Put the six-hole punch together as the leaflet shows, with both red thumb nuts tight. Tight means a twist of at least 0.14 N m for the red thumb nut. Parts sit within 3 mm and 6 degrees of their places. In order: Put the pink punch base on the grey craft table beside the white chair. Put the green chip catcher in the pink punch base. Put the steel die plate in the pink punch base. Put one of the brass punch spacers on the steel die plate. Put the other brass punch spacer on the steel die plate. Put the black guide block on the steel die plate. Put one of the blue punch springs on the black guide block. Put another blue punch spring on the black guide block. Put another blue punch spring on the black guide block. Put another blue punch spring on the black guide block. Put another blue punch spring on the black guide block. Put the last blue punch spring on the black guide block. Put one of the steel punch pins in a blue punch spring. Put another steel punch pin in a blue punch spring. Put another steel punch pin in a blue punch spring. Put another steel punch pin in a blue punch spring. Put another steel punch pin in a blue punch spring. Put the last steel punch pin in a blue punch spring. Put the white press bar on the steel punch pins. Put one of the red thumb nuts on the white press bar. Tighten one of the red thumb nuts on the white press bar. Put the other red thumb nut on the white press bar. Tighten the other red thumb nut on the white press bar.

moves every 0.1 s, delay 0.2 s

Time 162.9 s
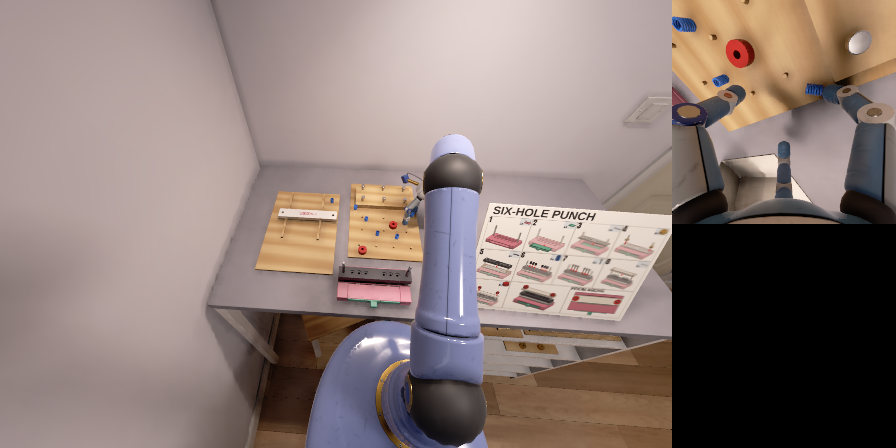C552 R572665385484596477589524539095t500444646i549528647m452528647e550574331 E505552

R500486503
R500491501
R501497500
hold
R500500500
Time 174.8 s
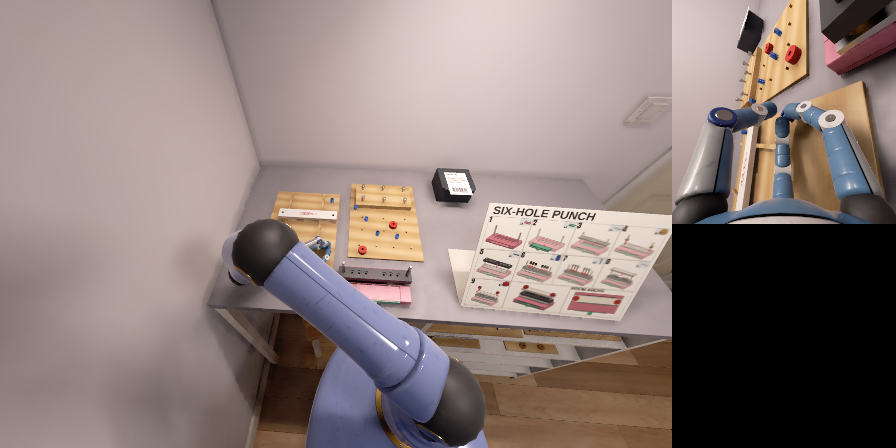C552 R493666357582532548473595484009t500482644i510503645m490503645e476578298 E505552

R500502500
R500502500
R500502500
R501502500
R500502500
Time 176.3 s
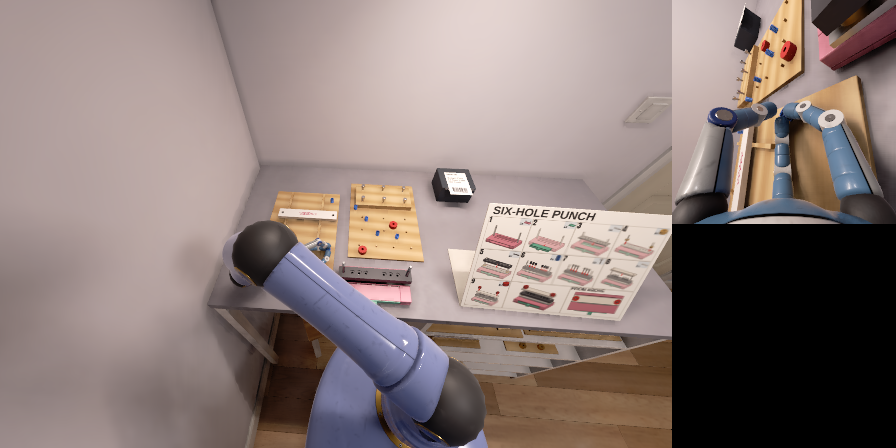C552 R493668357582532548472595484009t500482644i510503645m491502645e475579299 E505552

hold
R499500499
hold
hold
hold
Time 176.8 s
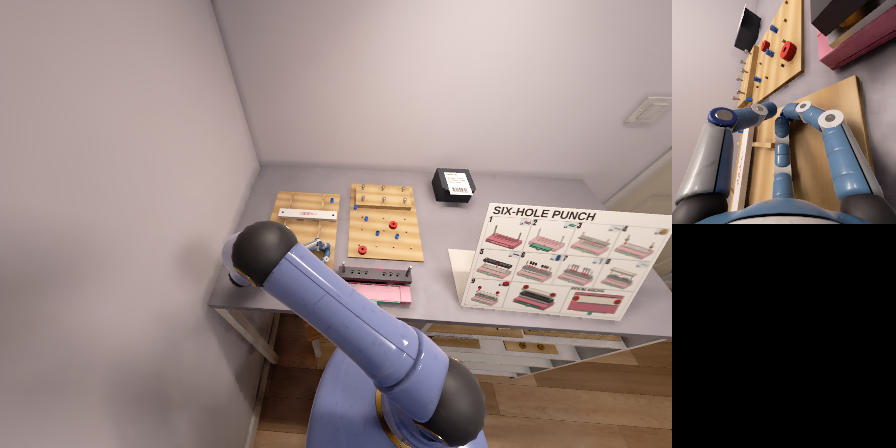C552 R493668357582532548472595484009t500482644i510503645m491502645e475579299 E505552

Ri502501500m498501500
hold
hold
R500500500t500499500i502502500m498502500
Rt500498501i502503501m499503500
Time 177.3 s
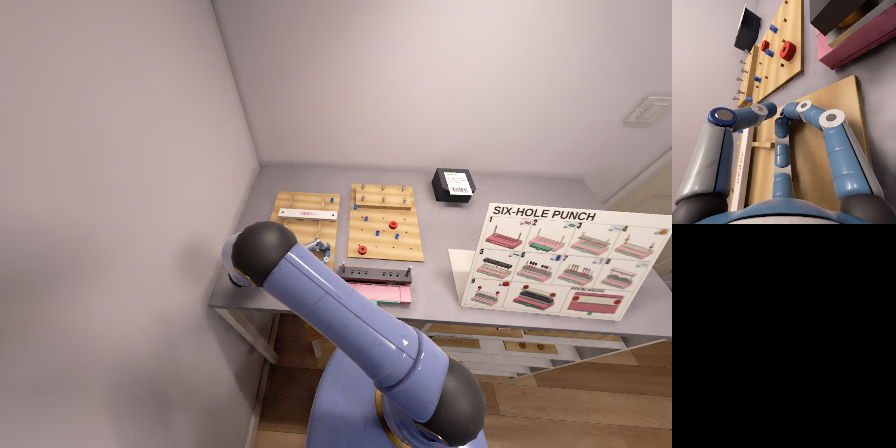C552 R493668357581532548472595484011t500482644i511503645m489503645e475579299 E505552

Ri502503501m498504501
Rt500498502
Ri501503501m498502501
Ri501504502m498503502
Ri501505502
Rm498504502
Ri501505501
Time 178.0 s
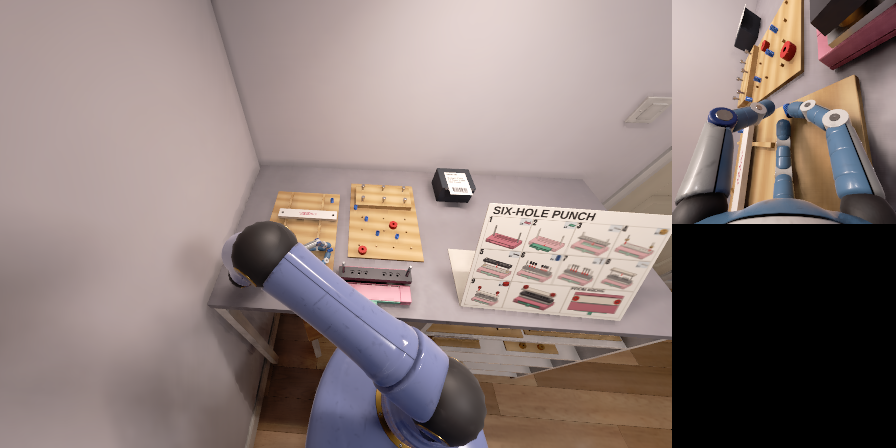C552 R493668357581532548472595484018t500479647i513507647m486508647e475579299 E505552

Ri502504501m498503501
R497500498m499503500
R493498496
R490492494
R489486494i499498499m501498499
R490484494
R501500500m501498500
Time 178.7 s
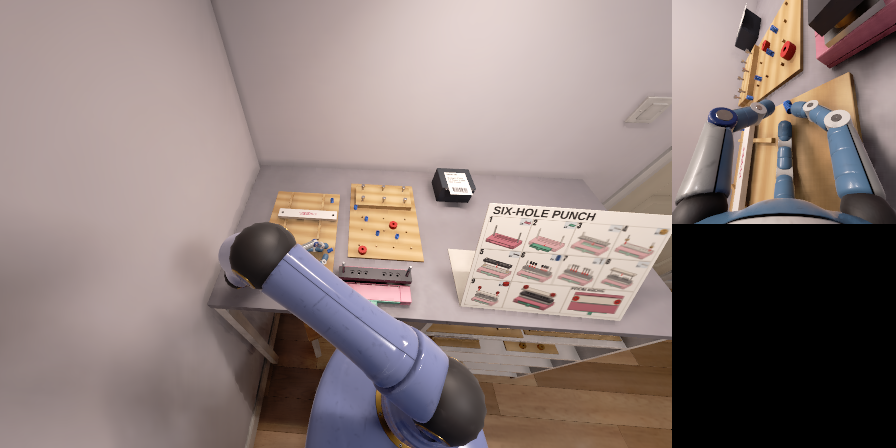C552 R490665355581533548472595484021t500479647i515510647m486510647e475577297 E505552

R505507503i499499500
hold
hold
hold
R499498499
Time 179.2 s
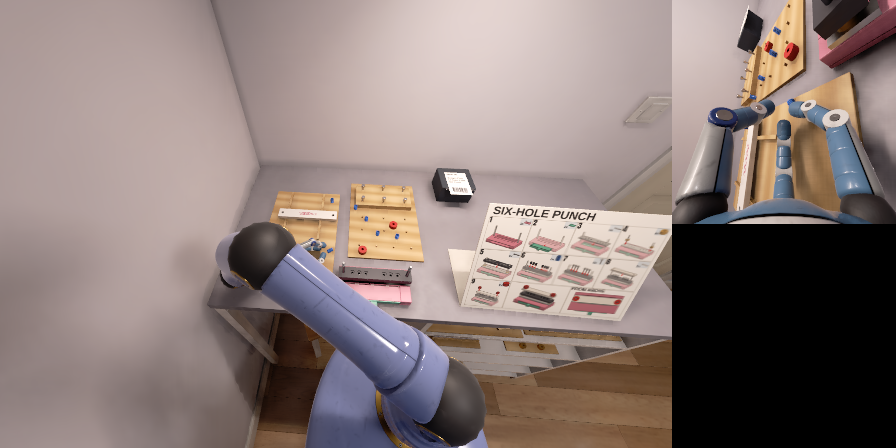C552 R489664355582532548472595484018t500479647i513507647m486508647e475577297 E505552

R497496498
R494491496
R493488495
R495491497
hold
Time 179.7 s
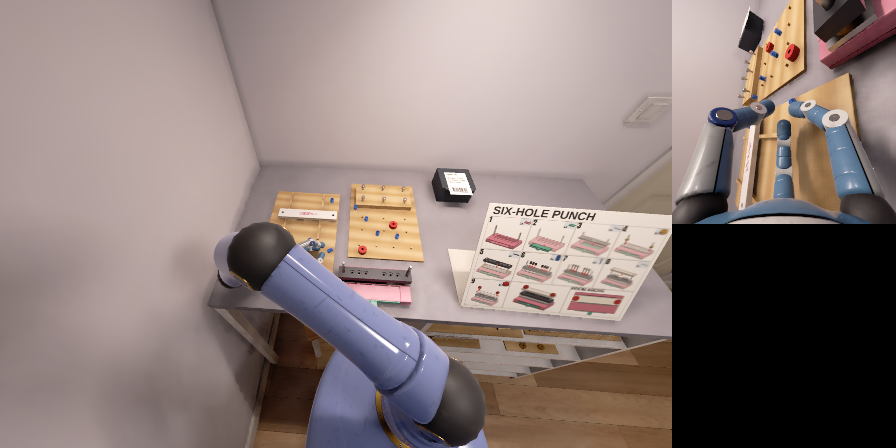C552 R487662354581532548472595484018t500479647i513507647m486508647e475575295 E505552

hold
hold
R503499501496499507500t500502500i503502500m498502500
R506498503491499514500
R510497505487498519500m498501500
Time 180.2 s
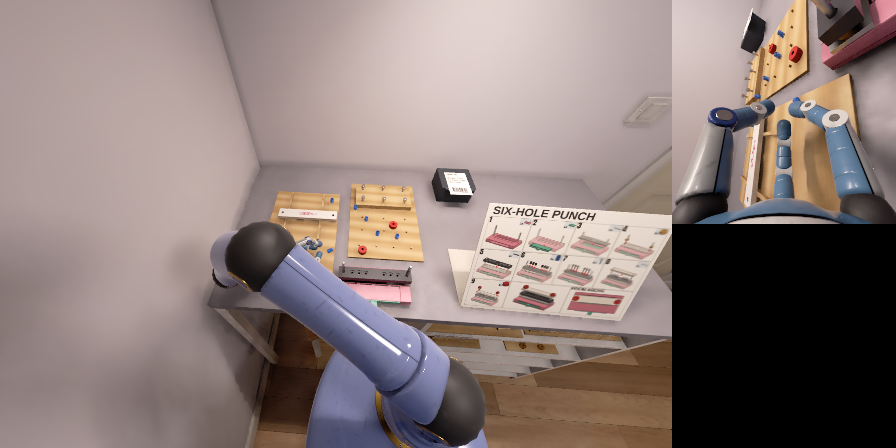C552 R487660354580536548469593482018t500480647i514507647m486508647e477573295 E505552

R511497506484498522500
R511497506484498524500
R512497507484498525500
R512498507483498525500
R512498507483498524500
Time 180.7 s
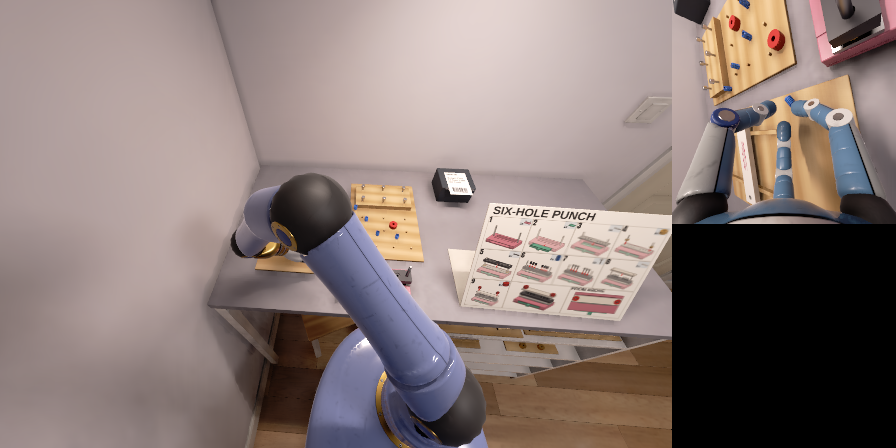C552 R492661356556575535437566458021t500481647i516509647m484509647e499553299 E505552

R512498507483498524500
R512498507484498524500
R512499508485498523500
R510499507487498520500
R507500505490499515500
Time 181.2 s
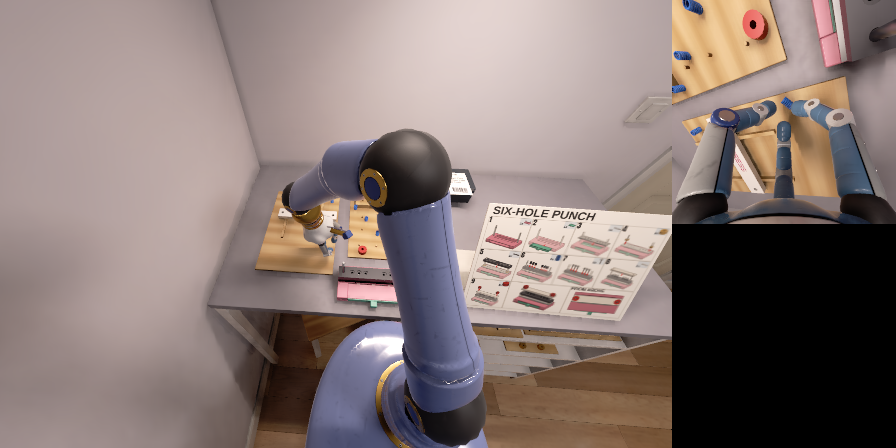C552 R497661359517598511421520442021t500481647i516509647m484509647e523545304 E505552

R505500503492499511500
hold
hold
hold
hold
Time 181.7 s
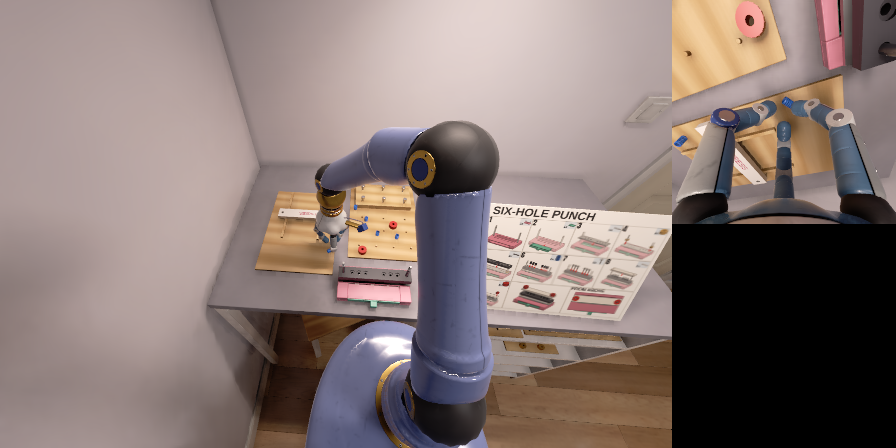C552 R499661360500600500420500440021t500481647i516509647m484509647e533546308 E505552

R501500500
R501500500
R501501500
hold
hold
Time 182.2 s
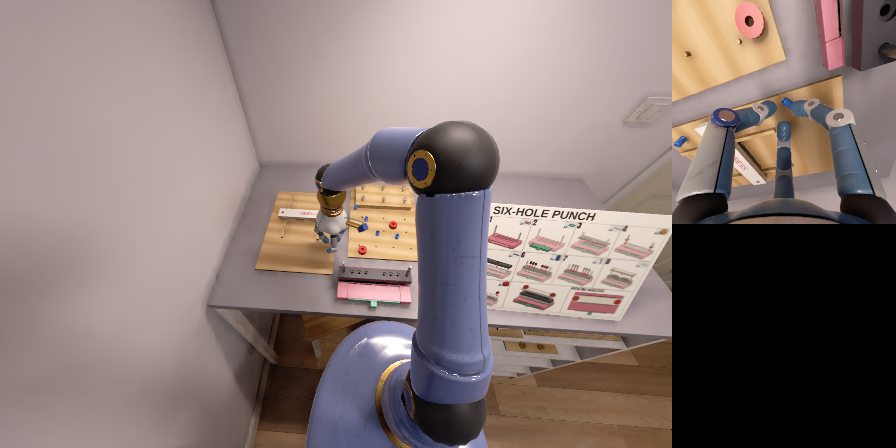C552 R499661360500600500420500440021t500481647i516509647m484509647e533546308 E505552

hold
R502507500500507500500
R503514501500512500500
R502516501500508500500
R500514501500503500500
R500508500
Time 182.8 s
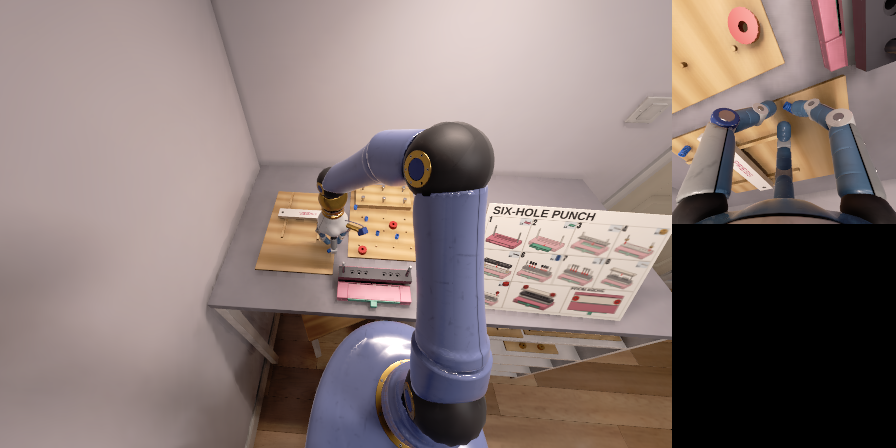C552 R500665360500600500414500449021t500481647i516509647m484509647e532548310 E505552

hold
hold
hold
hold
hold
